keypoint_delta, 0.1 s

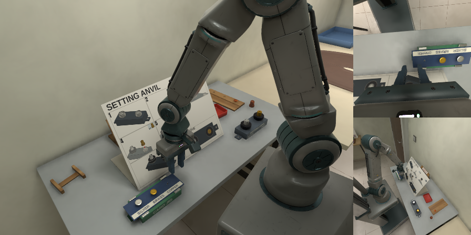R -15 572 523, 0 100 0, -75 -1 -66, 28. Base. Camera 647, -1 59 81, 100 2 0

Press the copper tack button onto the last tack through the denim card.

R542496539500499500500500500 B500500500
